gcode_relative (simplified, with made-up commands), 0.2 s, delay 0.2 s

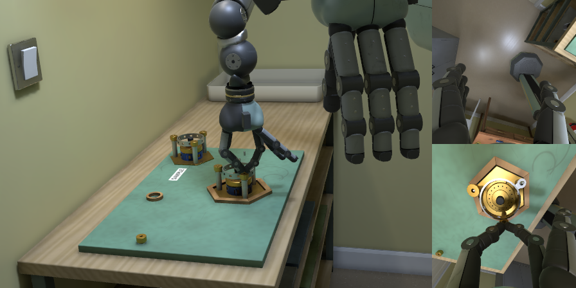R 410 -238 94, 0 -1 -100, -99 -10 0, 0, tips 0 -7 144, 23 94 137, 0 8 146, -23 105 127. L 378 412 383, 0 0 -100, 0 -100 0, 126, tips 0 76 145, 23 -74 147, 0 -74 147, -23 -74 147. Base. Camera 543 924 540, -6 -95 -32, -99 9 -6

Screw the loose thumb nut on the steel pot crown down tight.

T1 G91 G1 X0.0 Y-0.2 Z0.8 A-0.1 B-0.2 C-25.6 S0.2
